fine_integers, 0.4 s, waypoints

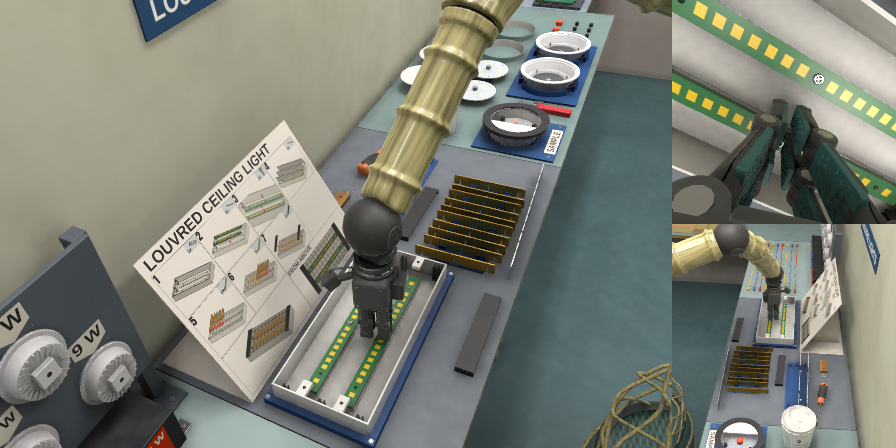R 715 168 37, 0 1 -100, 10 -100 -1, 7. Camera 515 743 812, 31 -69 -66, -94 -34 -8
71492,16837,3748,-31289,-1497,-50,716

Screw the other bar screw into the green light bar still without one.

71064,15776,3614,-28803,12587,-86,0
